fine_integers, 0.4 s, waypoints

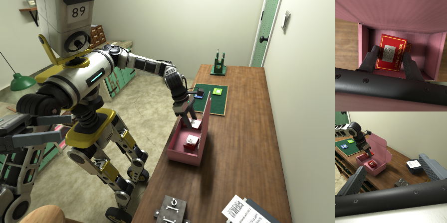R 257 -318 390, 80 55 -24, 60 -72 35, 110. L 497 42 116, 35 -7 -93, -19 -98 0, 50. Camera 595 -511 639, -27 73 -63, 96 28 -9
25698,-31804,38969,-20906,-11087,-18426,11000,49653,4227,11593,30427,-2905,5620,4962

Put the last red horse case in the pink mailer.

25683,-31779,38985,-20894,-11096,-18429,11000,49637,857,10190,30366,-2918,5669,3963
